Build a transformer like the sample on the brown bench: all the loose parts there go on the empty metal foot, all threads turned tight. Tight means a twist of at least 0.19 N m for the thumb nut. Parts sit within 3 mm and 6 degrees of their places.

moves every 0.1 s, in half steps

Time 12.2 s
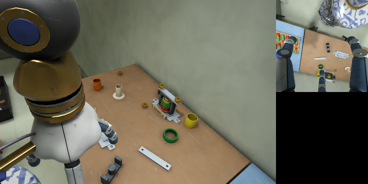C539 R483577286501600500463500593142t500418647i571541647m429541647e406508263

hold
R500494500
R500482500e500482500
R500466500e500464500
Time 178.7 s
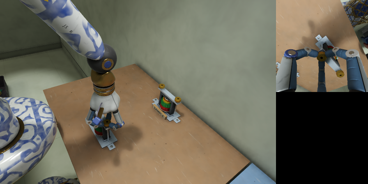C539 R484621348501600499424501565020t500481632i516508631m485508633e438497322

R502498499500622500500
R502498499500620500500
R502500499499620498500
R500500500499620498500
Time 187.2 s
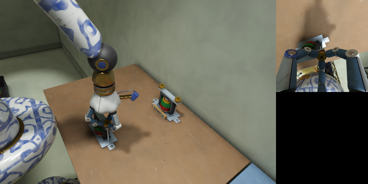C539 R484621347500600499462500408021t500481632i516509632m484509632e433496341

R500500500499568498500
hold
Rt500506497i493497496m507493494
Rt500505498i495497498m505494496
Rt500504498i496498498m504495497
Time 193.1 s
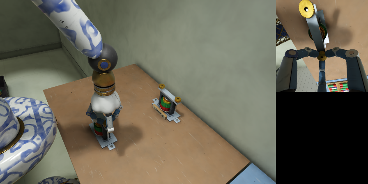C539 R484621347500600499596500472020t500482632i516508632m485509632e434496335

R499498498499614498500
R499498498499614498500
R500498500499614498500
R500498500499614498500e497500509
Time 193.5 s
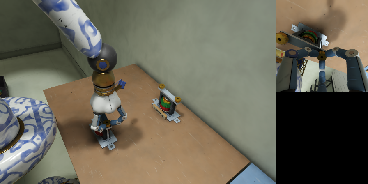C539 R484621347500600499552499415020t500482632i516508632m485509632e434496339

R500498500499612498500
R499498498499612498500
R499500498499614498500
R500500500499606498500m508493493
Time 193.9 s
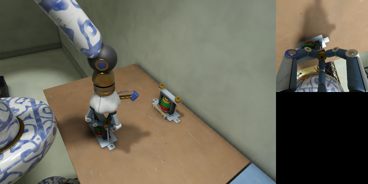C539 R484621347500600499462499408020t500481632i516508632m485509632e433496341

R500498500499568498500
hold
hold
hold
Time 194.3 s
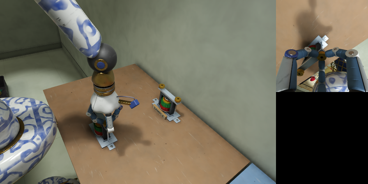C539 R484621347501600499436500423020t500481632i515508632m484508632e432496343

R502498499500498500500t500503498i495498497m505496497
R502498499500494500500t500499500i500499500m501500500
R500498500500476500500i501500500m499500500
R500498500500454500500t500498500i502501500m499501500
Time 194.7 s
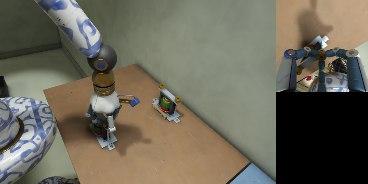C539 R484621347501600499446500416023t500480632i516509632m482509633e432496343

R500498500501424502500i502501499m499501499
R500500500501400502500t500497499i502501499m498502499
R500500500501388502500t500497500i502501500
R500500500501386502500t500498500
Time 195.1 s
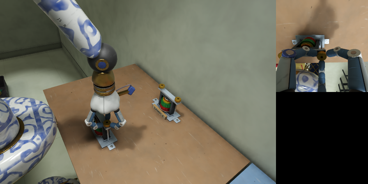C539 R484621347501600499516499401029t500477632i519510632m481510632e433496340

R500500500501386502500i502501501
R500500500501388502500m499501501
R500500500500388500500t500500501
R500500500500386500500
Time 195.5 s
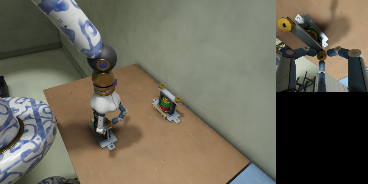C539 R485621347501600499578499437030t500476632i520511632m480511632e434496337

R500498500501386502500
R500498500499388503500
R500500500499388503500
R500500500501386502500
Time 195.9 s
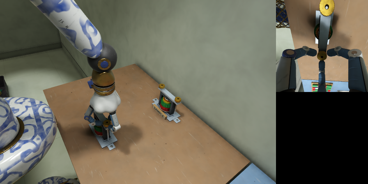C539 R484621347501600499597500526031t500476633i520511632m480511633e435496334

R500500500501386502500
R500500500501386502500
R500500500501386502500
R500500500501388502500
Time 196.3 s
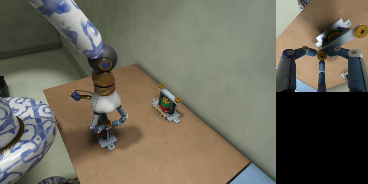C539 R485621347500600499546500589031t500476633i520511632m480511633e436496330

R500500500500388500500
R500500500500386500500e505502477
R500498500501386502500
R500498500501388502500
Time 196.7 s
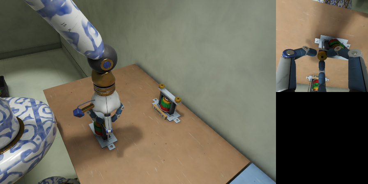C539 R485621347500600499465501594031t500476633i520511632m480511633e437496326

R501500502500388500500
R498500501500386500500
R500500500499386503500
R500500500499394503500
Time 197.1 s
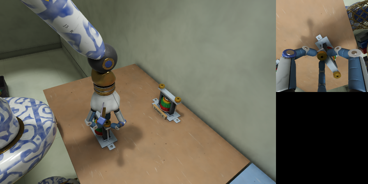C539 R485621347500600499407501537031t500476633i520511632m480511633e438497322

R500500500500434500500
R499500498502476499500
hold
R501500502500500500500
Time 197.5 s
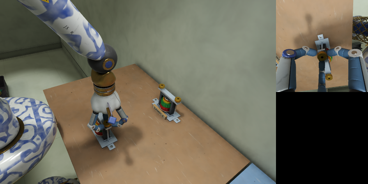C539 R485621347501600499402501518031t500476633i520511632m480511633e438497320

hold
hold
R500500500500502500500t500503500i498499500m503499500
R500500500500508500500t500506500i496498500m505498500
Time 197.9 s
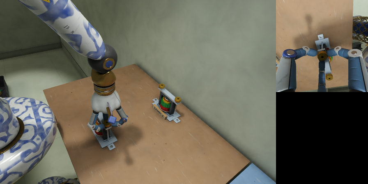C539 R485621348501600499402501519028t500478633i519511632m481511633e439497321

R500500500500524500500i496498500
R500498500500546500500t500504500i496498500m504497500
R500500500500576500500t500499500i500501500m504497500
R500500500499600498500t500501498i496498497m504497497
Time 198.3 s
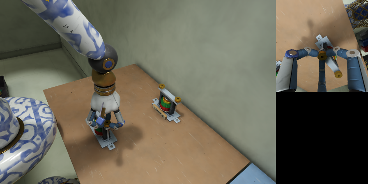C539 R485621348500600499418501558023t500481633i518510633m484509634e438497323

R500500500499610498500t500505496i491496494m507496494
R500500500499614498500t500508495i488494492m510494492
R500500500500614500500i489495493
R500498500500614500500i490495494
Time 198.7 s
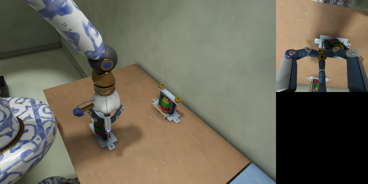C539 R485621348500600499488501599020t500481632i517509632m485508632e437496327

R500498500499614498500
R498498501499614498500
R498498501499614498500
R498498501499614498500
